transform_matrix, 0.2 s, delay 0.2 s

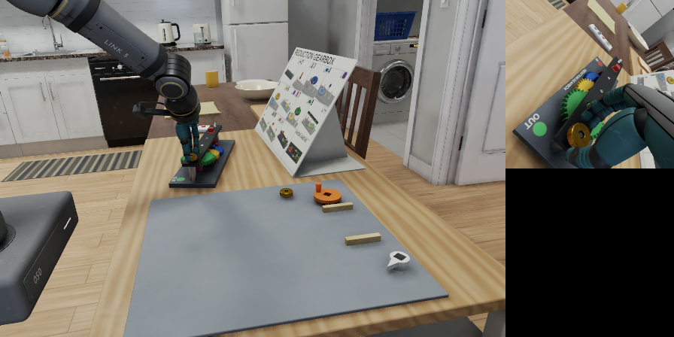R 422 248 81, 0 0 -100, 24 97 0, 35, tips 12 16 105, 20 62 105, 6 63 105. Base. Camera 437 -544 363, 15 91 -39, 98 -18 -4
matrix: -0.971 0.240 0.000 0.422 0.240 0.971 0.003 0.248 0.001 0.003 -1.000 0.081; gripper: 0.035; thumb: 0.012 0.016 0.105; index: 0.020 0.062 0.105; middle: 0.006 0.063 0.105
base: 0.000 0.000 0.000

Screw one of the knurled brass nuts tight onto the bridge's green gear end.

matrix: -0.971 0.241 0.000 0.423 0.241 0.971 0.003 0.248 0.001 0.003 -1.000 0.079; thumb: 0.013 0.017 0.105
